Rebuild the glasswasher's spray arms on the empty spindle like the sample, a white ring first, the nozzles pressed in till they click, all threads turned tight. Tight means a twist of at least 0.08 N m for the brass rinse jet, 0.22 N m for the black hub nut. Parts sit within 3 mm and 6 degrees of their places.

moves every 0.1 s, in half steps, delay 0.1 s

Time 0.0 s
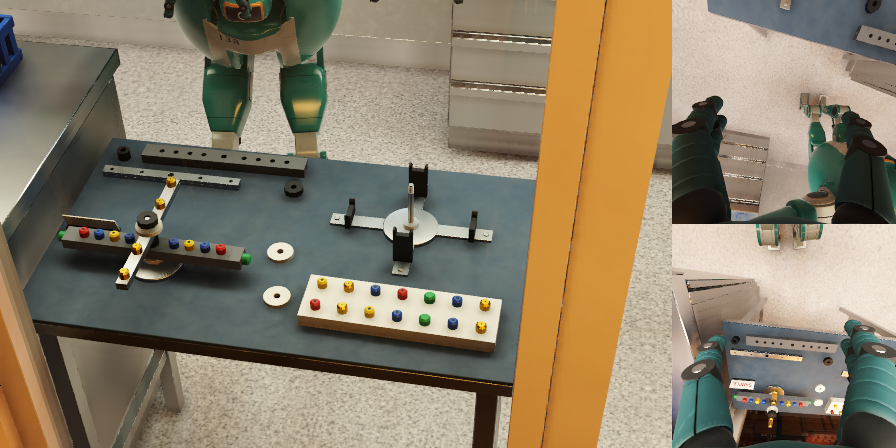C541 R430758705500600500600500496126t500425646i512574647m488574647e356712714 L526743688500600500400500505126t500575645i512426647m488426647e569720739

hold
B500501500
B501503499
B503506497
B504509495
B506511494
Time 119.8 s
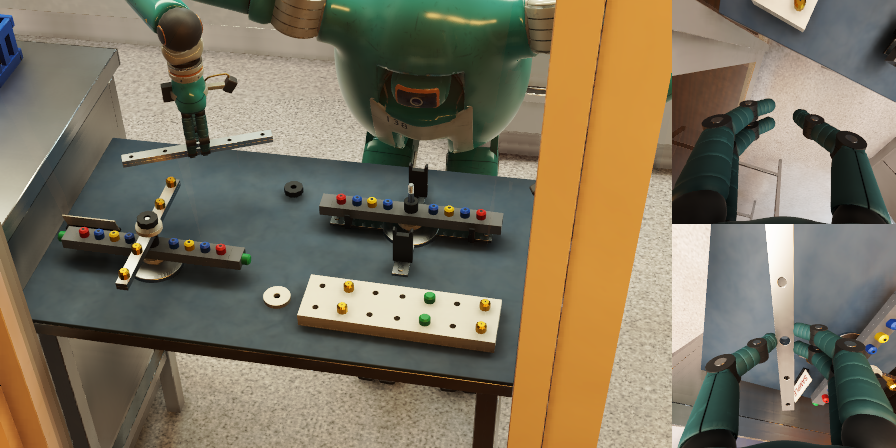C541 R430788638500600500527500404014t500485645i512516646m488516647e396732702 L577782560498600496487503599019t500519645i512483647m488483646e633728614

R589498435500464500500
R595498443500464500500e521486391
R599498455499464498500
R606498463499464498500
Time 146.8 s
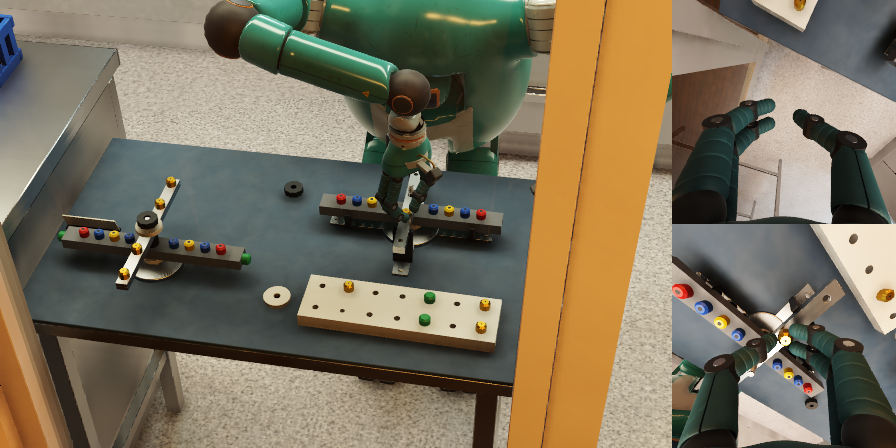C541 R516796602500600500432500427012t500484645i512513645m488513646e448725631 L577782560498600496487503599019t500519645i512483647m488483646e633728614

R498500501501394502500
R498502501501394502500e496518495
R498502501500396500500
R497500499500396500500
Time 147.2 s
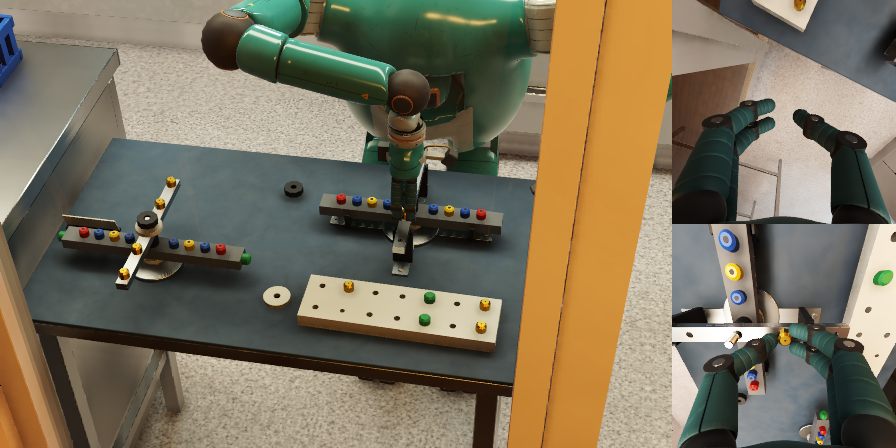C541 R516797602500600500493500400011t500485644i512513645m488513646e447728630 L577782560498600496487503599019t500519645i512483647m488483646e633728614

R497500499500396500500e497512497
R499500498500396500500i500499500
R499500498500394500500t500501500
R499502498500396500500
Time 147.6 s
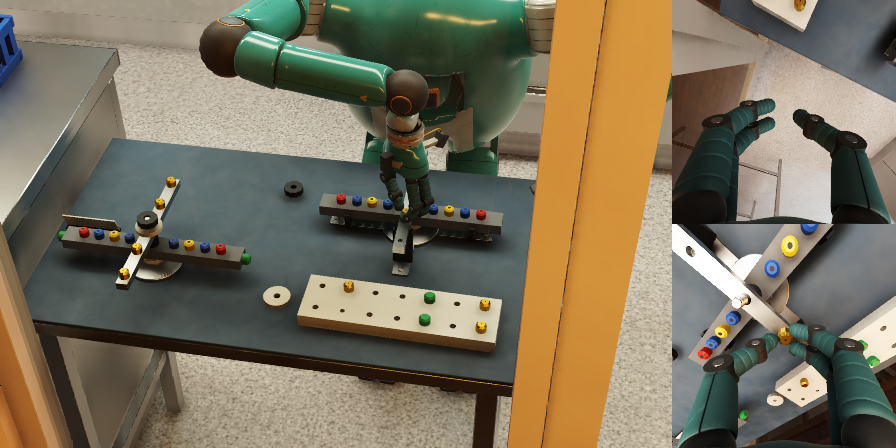C541 R516796602500600500571500430012t500485644i512514645m488513646e446732629 L577782560498600496487503599019t500519645i512483647m488483646e633728614

R499500498500394500500i500499500e499514496
R500500500500394500500
R499500498498396501500i500499500
R499502498498396501500e501510497
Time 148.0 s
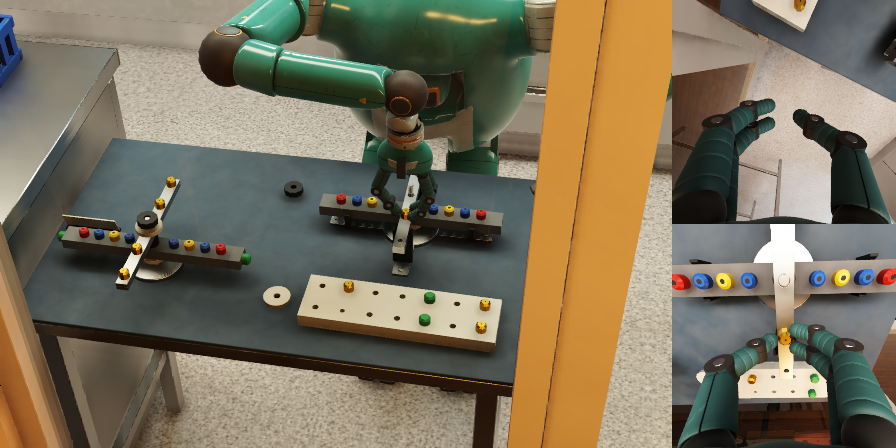C541 R516796601500600500600500499011t500485644i512514645m488513646e445736628 L577782560498600496487503599019t500519645i512483647m488483646e633727614

R499500498501394502500i500498500
R499498498501394502500
R502498499500394500500e503508497
R502502499500394500500t500502501i500501501m500498501
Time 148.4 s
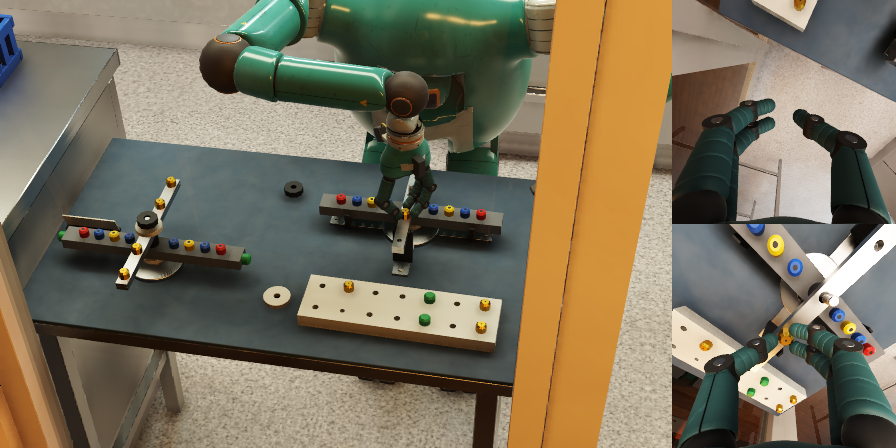C541 R516796601500600500572500570011t500485644i512514646m488513646e445738627 L577782560498600496487503599019t500519645i512483647m488483646e633728614

R502500499500396500500t500498501i500502501m500497501
R502502499500402500500
R500502500500438500500t500504499i500497499m500498499
Rt500513494i500490496m500493496
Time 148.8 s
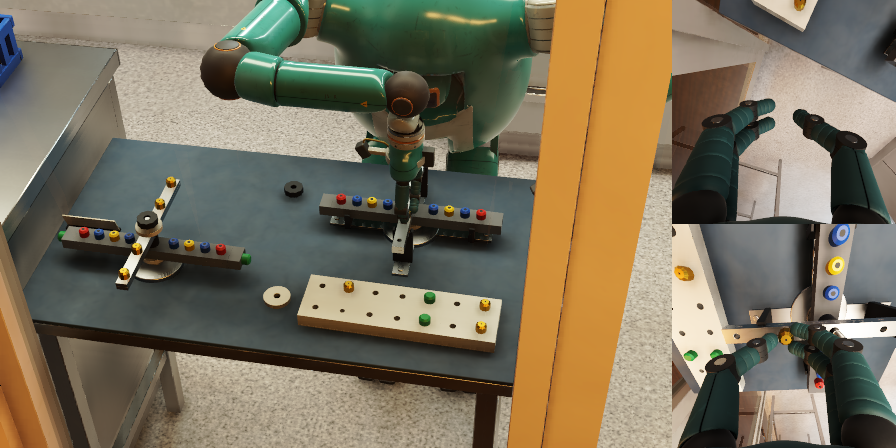C541 R516797601500600500508500600012t500484645i512516647m488511647e445741627 L577782560498600496487503599019t500519645i512483647m488483646e633727614

Rt500520490i500484493m500487493
Rt500514494i500488496m500491496
R500498500t500512495
R500498500500506500500
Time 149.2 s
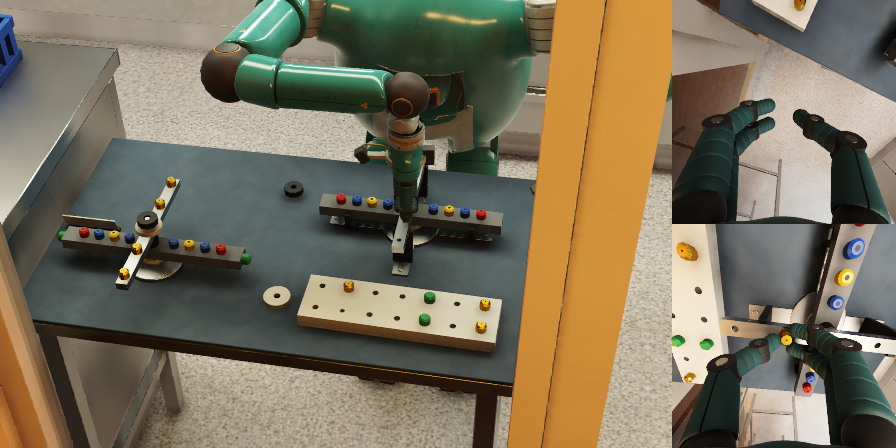C541 R516797601500600500504500600006t500488644i512513646m488509645e445741627 L577782560498600496487503599019t500519645i512483647m488483646e633727614

R500498500500542500500e499486503
R498500501500582500500t500513495
R498500501500602500500
R498500501500604500500e499488503 Le498500501
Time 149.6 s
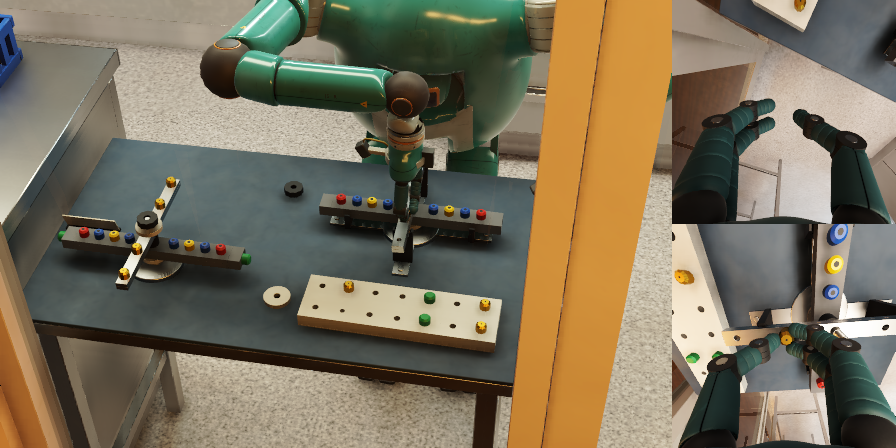C541 R516797601500600500543500590006t500488644i512513646m488509645e445739627 L577782560498600496487503599019t500519645i512483647m488483646e633727614

R499500503500604500500
R499498503500606500500
R501498502500606500500e501482504
R501500502500604500500t500513494i500488495
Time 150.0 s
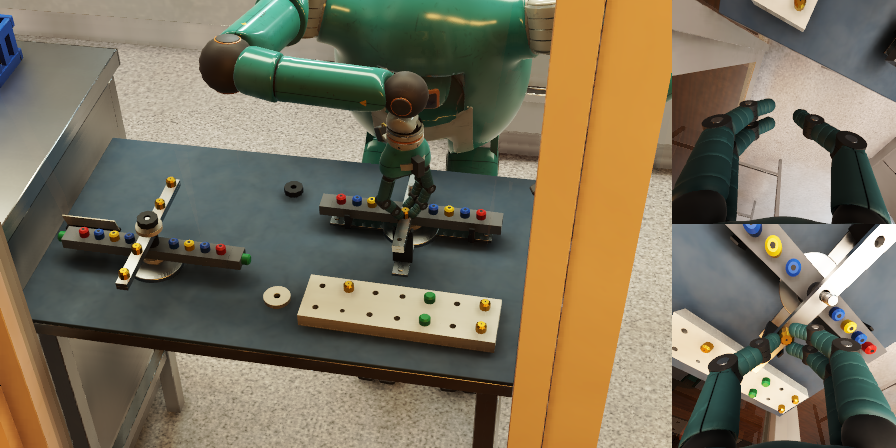C541 R516797601500600500594500535006t500488645i512513646m488509645e445736628 L577782560498600496487503599019t500519645i512483647m488483646e633727615

R501500502500604500500
R501500502499604498500e501484504
R501498502499606498500
R501498502500606500500
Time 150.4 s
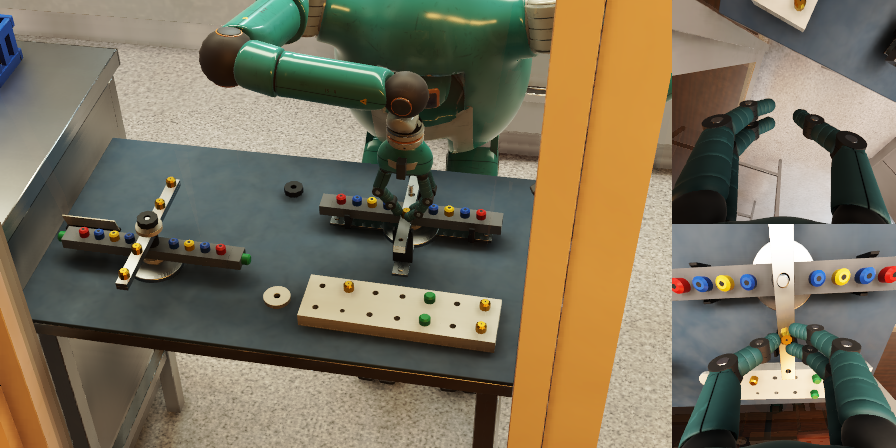C541 R516797602500600500592500460006t500488645i512513646m488509645e445733629 L577782560498600496487503599019t500519645i512483647m488483646e633727615

R503500501500606500500
R502500499500606500500e506480504
R502500499500604500500
R502500499500606500500
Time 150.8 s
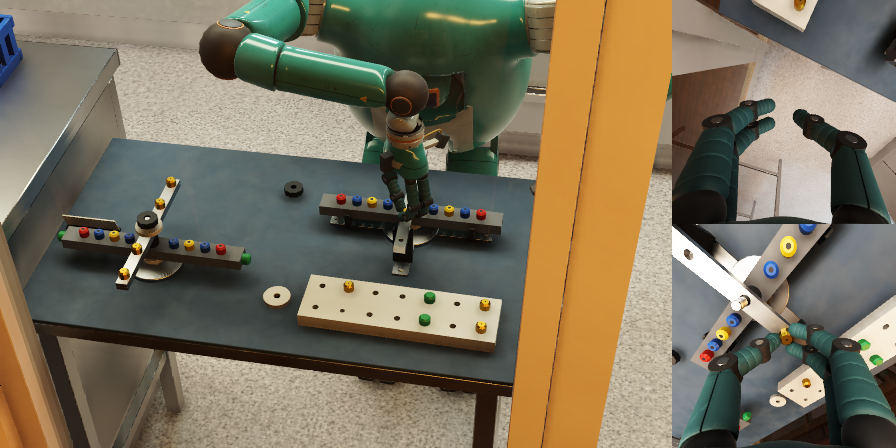C541 R516797602500600500537500407006t500488645i512513646m488509645e446729629 L577782560498600496487503599019t500519645i512483647m488483646e633727615

R504500499500606500500t500515492i500486494m500492497e506482504
R501498497500602500500t500517491i500486494m500489496
R501498497500578500500t500520490i500486494m500486495
R501500497498550501500i500488494m500484493
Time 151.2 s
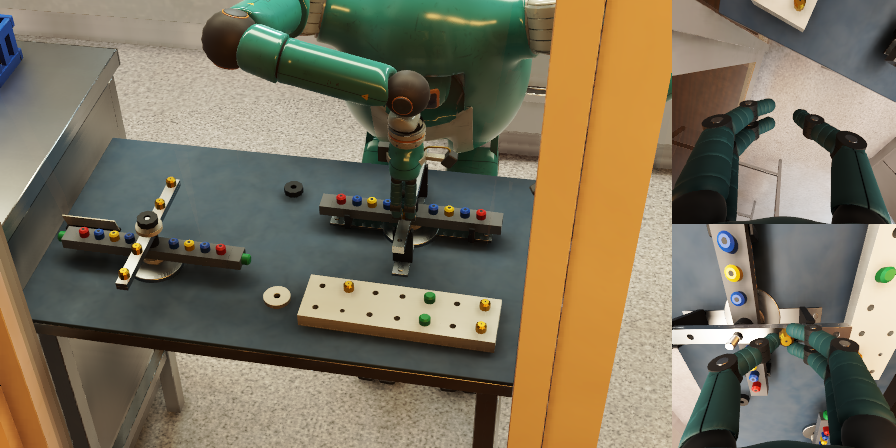C541 R516797602500600500465500406006t500488645i512509645m488512646e448726630 L577782560498600496487503599019t500519645i512483647m488483646e633727615

R501500497498538501500i500490495m500483492
R499500498499536498500m500482492e501488504
R499500498499536498500
R500500500500498500500
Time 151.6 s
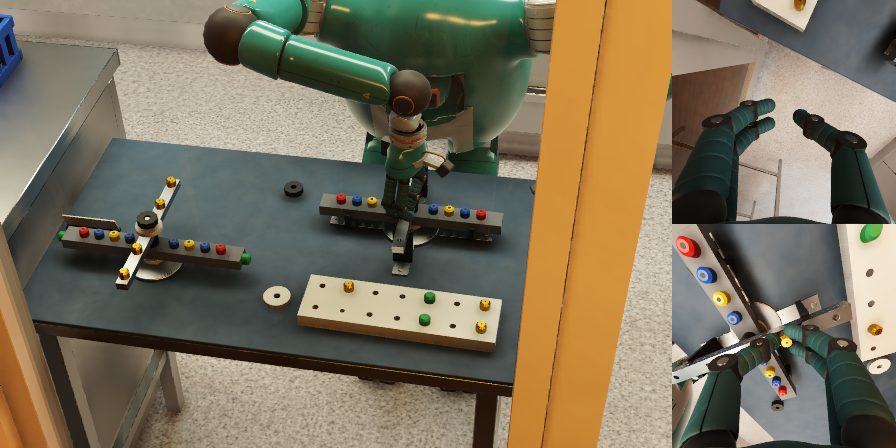C541 R516797602500600500440500420005t500488645i512507645m488513647e448724631 L577782560498600496486503599019t500519645i512483647m488483646e633727615

Rt500519490i500493496m500480491
hold
hold
hold
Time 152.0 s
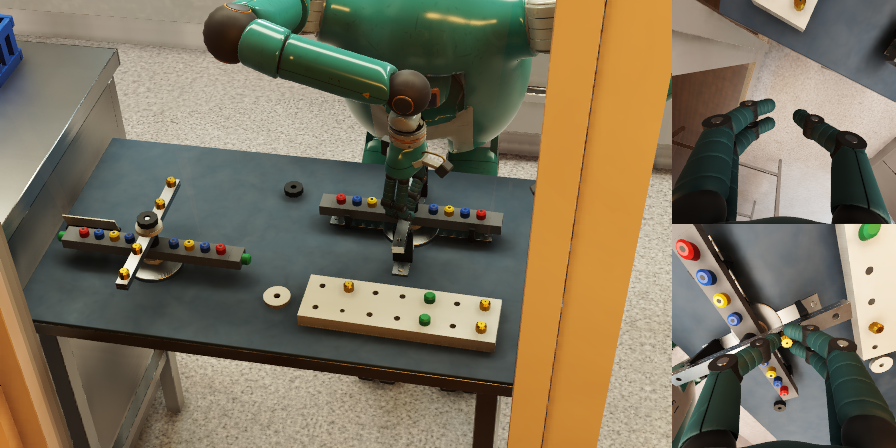C541 R517797602500600500444500417005t500488644i512508645m488513647e448725630 L577782560498600496487503599019t500519645i512483647m488483646e633727615

R499500498500510500500t500517491i500493497m500481492
R499500498502520499500t500512494i500497499m500485494
R499500498502516499500t500514493m500484493
Rt500516492i500496498m500482492
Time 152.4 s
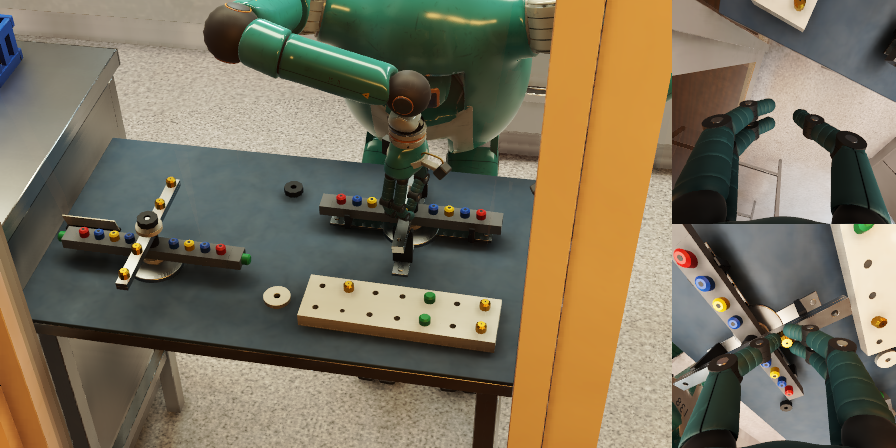C541 R517797602500600501436500423005t500488644i512507645m488514647e448725630 L577782560498600496487503599019t500519645i512483647m488483646e633727615

R499500498500502500500t500518491i500494498m500480491
Rt500519490i500494497m500479490
R499500498500504500500t500520490i500493497m500478490
R499500498500514500500
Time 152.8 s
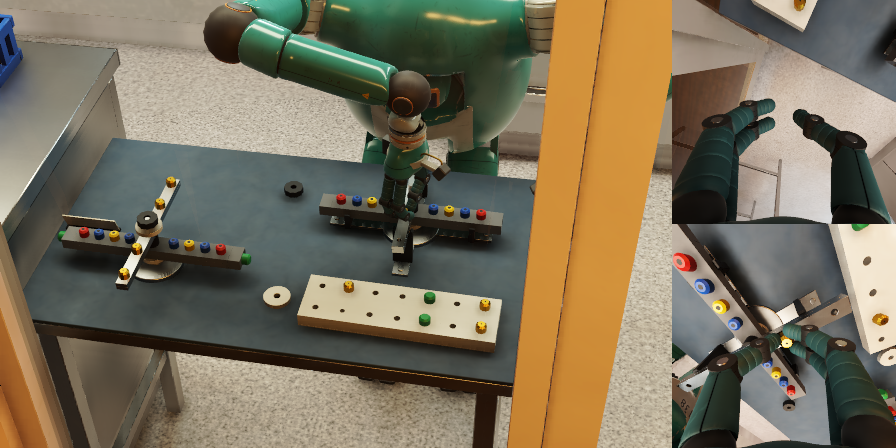C541 R517797602500600501435500424005t500488644i512507645m488513646e448725630 L577782560498600496487503599019t500519645i512483647m488483646e633727615

R499500498500524500500
R500500500500520500500
hold
Ri500495498
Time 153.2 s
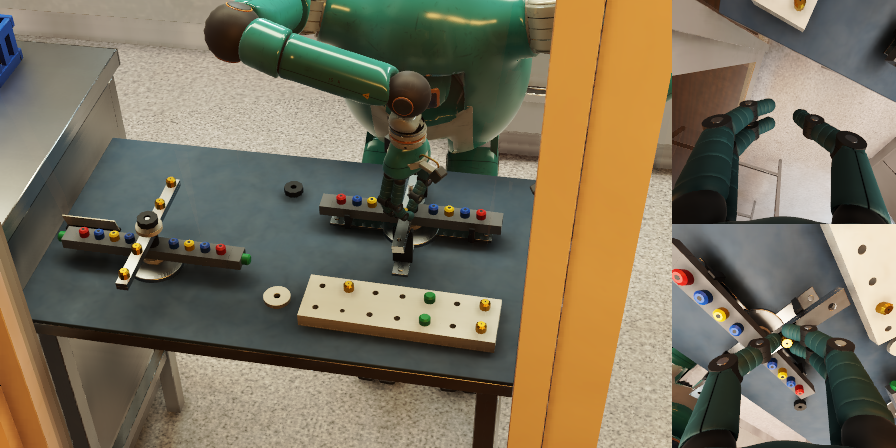C541 R517797602500600501427500432004t500489644i512506644m488514647e449724630 L577782560498600496487503599019t500519645i512483647m488483646e633727615

hold
R500500500500504500500
R500500500500516500500
R500500500500526500500
R500500500500520500500i500496498m500477489
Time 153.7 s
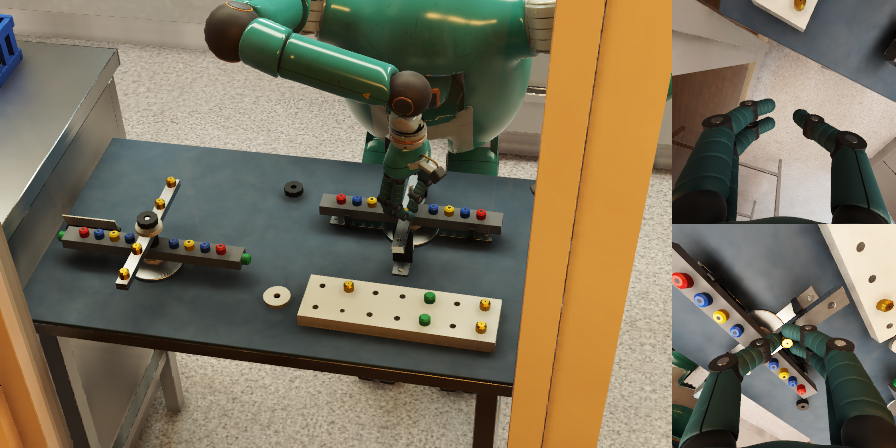C541 R517797602500600500422500437003t500489644i512506644m488514647e449724630 L577782560498600496487503599019t500519645i512483647m488483646e633727615

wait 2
Rt500514493i500498499m500481492
Rt500505498i500499500m500493498
Rt500499500i500501500m500501500
Rt500498500i500502500m500502500
R498500501t500497500i500504500m500503500
Rt500497500i500505500m500503500
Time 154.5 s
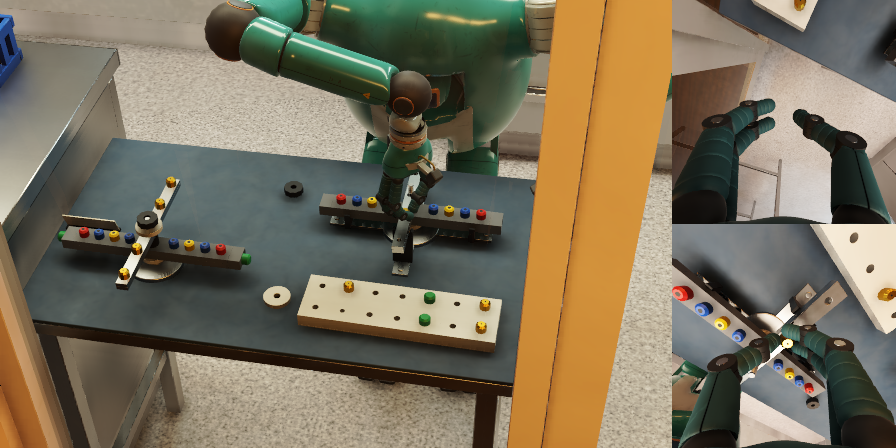C541 R517797602500600501418500442008t500487645i512506644m488517647e449724630 L577782560498600496487503599019t500519645i512483647m488483646e633727615

Rt500497500
Rt500499500i500505501m500501500
Rm500499500
hold
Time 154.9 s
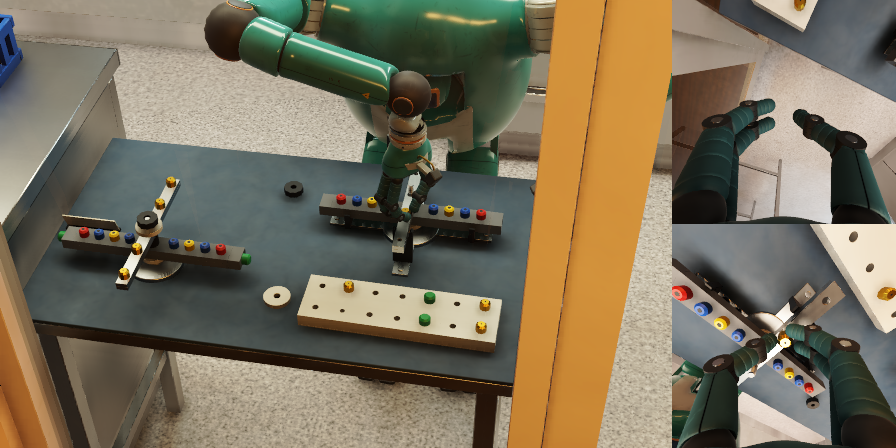C541 R516797602500600501418500442014t500484645i512511645m488519647e449724631 L577782560498600496487503599019t500519645i512483647m488483646e633727615

R500496500i500499500
R500482500500498500500i500499500
R499470498500494500500
R492472490500480500500t500499500i500503500
R483482481500462500500t500498500i500505501
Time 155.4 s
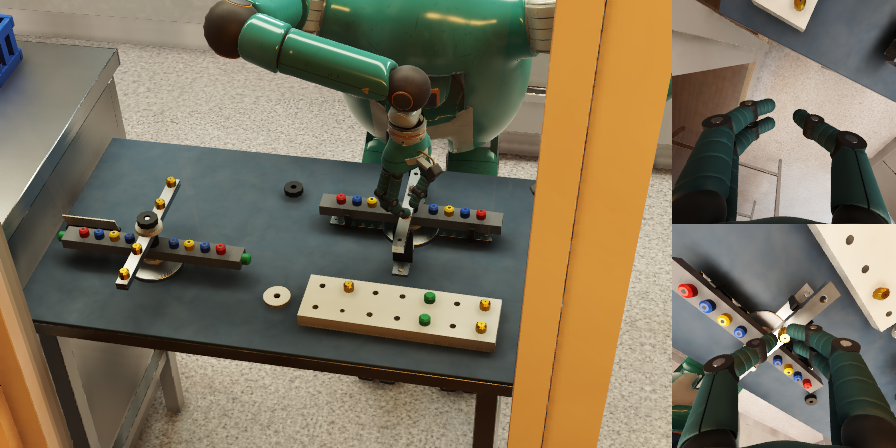C541 R516793602500600500419500441013t500484645i512511645m488518647e448722631 L577782560498600496487503599019t500519645i512483647m488483646e633727615

R473488471500442500500t500498501i500505502e486508503
R466492465500430500500t500498501i500504502e482514502
R463494460500426500500i500503501e483518500
R463498460500426500500m500500499e483520500
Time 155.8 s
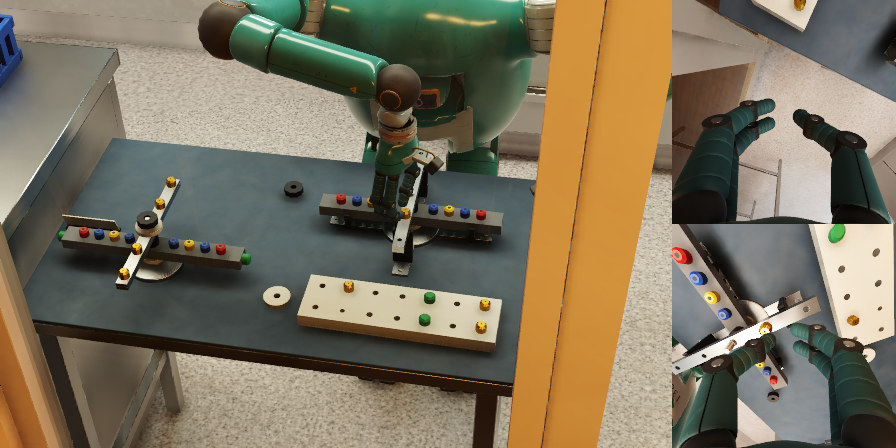C541 R510790595500600501454500411018t500482645i512516647m488518647e445725632 L577782560498600496487503599019t500519645i512483647m488483646e633727615

R463500460500424500500e487520498
R463502460500424500500e489520498
R462502458498424501500e490520497
R461506461498424501500e490520497 L500500500
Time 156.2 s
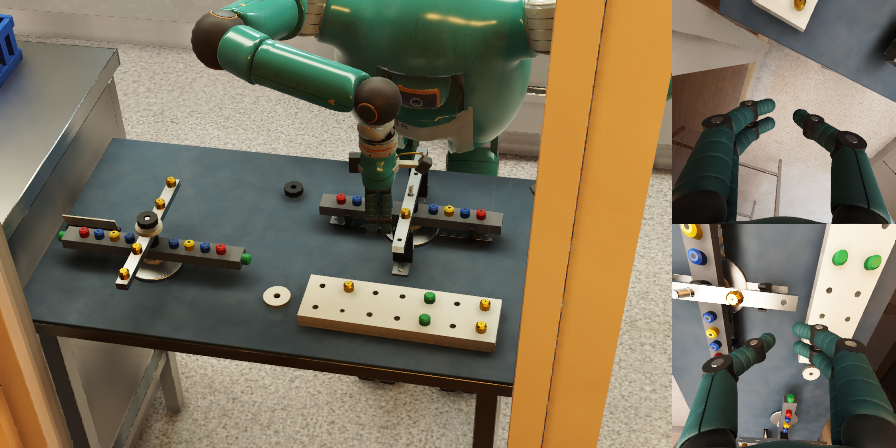C541 R502790586500600501507501400018t500482646i512517647m488518646e442730631 L577782560498600496487503599019t500519645i512483647m488483646e633727615

R463512462500424500500e492522496
R466518463500424500500e494524496
R469530466500424500500e494528496
R473536471500424500500e494530496
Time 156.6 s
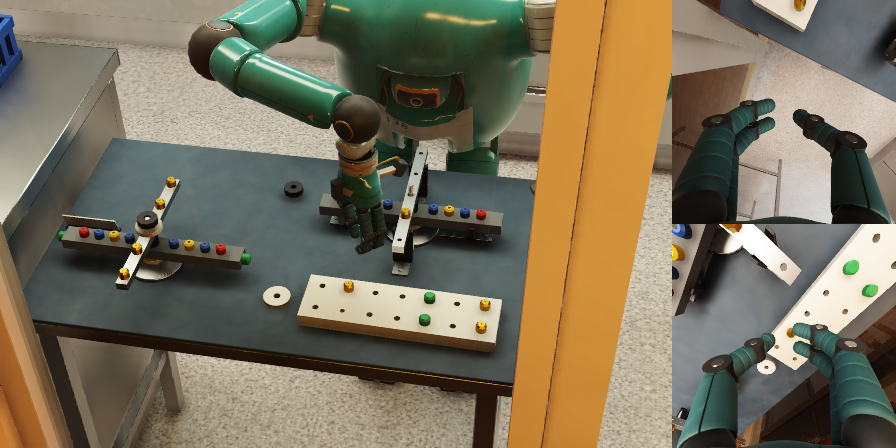C541 R495793578500600501559500419018t500482646i512517647m488518646e441735630 L577782560498600496487503599019t500519645i512483647m488483646e633727615

R479542478498424501500e496528495
R486546486498428501500
R493542492500440500500
R497530497500456500500
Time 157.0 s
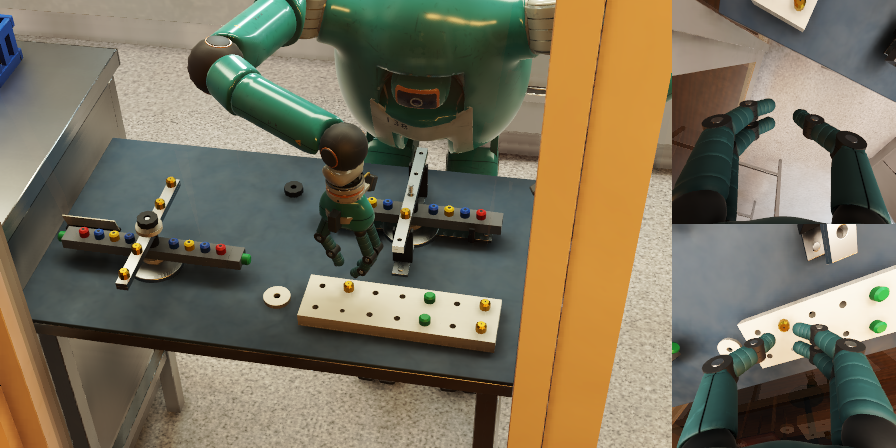C541 R491802574500600500592500460018t500482646i512517647m488518646e440741629 L577782560498600496487503599019t500519645i512483647m488483646e633727615

R499520498500474500500
R500512500500488500500
hold
R500502500
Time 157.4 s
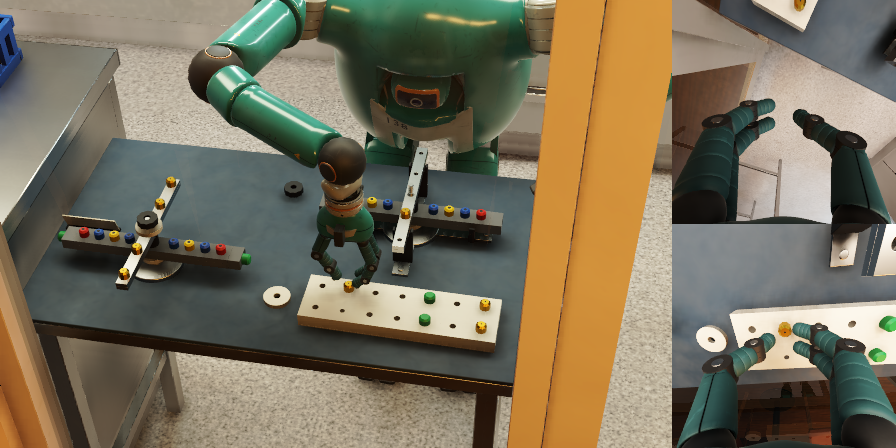C541 R490806573500600501597500477018t500482646i512517647m488518646e440743629 L577782560498600496487503599019t500519645i512483647m488483646e633727615

hold
hold
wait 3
R501514502
R499528504498500501500t500504500i500495500m500497500
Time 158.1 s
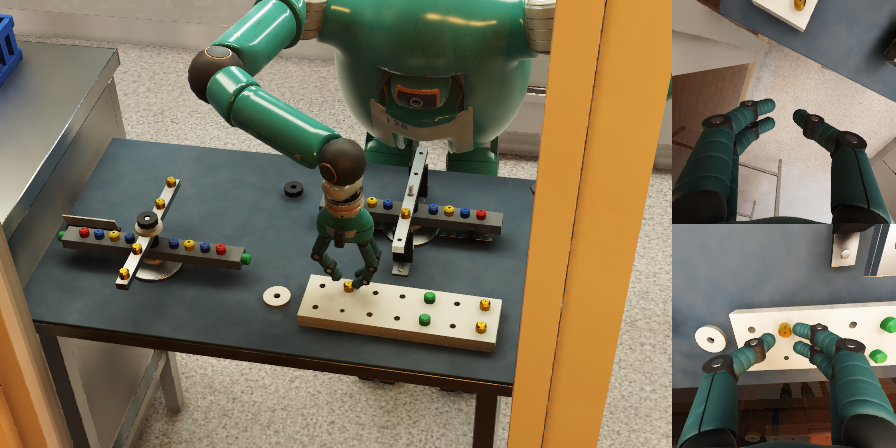C541 R490807573500600500597500476018t500482646i512517647m488518646e440744629 L577782560498600496487503599019t500519645i512483647m488483646e633727615

R499526503t500505500m500496500
R498512501t500505500i500495500m500496500
R500504500t500505500i500494500m500496500
Rt500500499i500499500m500496500
